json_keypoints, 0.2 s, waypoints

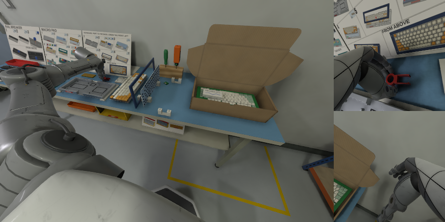R 727 -331 407, 17 3 -98, 96 20 17, 104, tips 9 -10 133, 25 112 135, 6 113 135, -11 113 131. L 597 828 16, 0 0 -100, -69 -72 0, 33, tips 14 -24 134, 25 -73 136, 6 -73 135, -11 -73 132. Base. Camera 125 37 481, 60 30 -74, 45 -89 0
{"right": {"points": [706.4, -335.3, 525.2, 667.2, -343.5, 396.3, 786.4, -318.7, 417.8], "thumb": [8.7, -10.1, 133.0], "index": [24.9, 112.4, 134.9], "middle": [6.5, 112.8, 135.3], "ring": [-11.4, 113.2, 131.3]}, "left": {"points": [597.0, 828.5, 136.0, 578.6, 809.2, 16.0, 615.1, 847.2, 15.9], "thumb": [14.3, -24.1, 133.7], "index": [24.9, -73.5, 135.6], "middle": [6.3, -72.5, 135.5], "ring": [-11.4, -73.4, 131.5]}, "base": [0.0, 0.0, 0.000]}

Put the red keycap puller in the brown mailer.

{"right": {"points": [706.6, -334.8, 525.3, 667.3, -343.1, 396.4, 786.6, -318.2, 417.8], "thumb": [8.8, -9.9, 133.1], "index": [24.9, 112.2, 134.9], "middle": [6.5, 112.7, 135.4], "ring": [-11.4, 113.0, 131.4]}, "left": {"points": [597.1, 828.6, 134.9, 580.9, 811.8, 15.0, 612.4, 844.7, 14.8], "thumb": [14.8, -27.0, 134.7], "index": [24.9, -68.1, 135.6], "middle": [6.3, -67.5, 135.5], "ring": [-11.4, -67.3, 131.5]}}
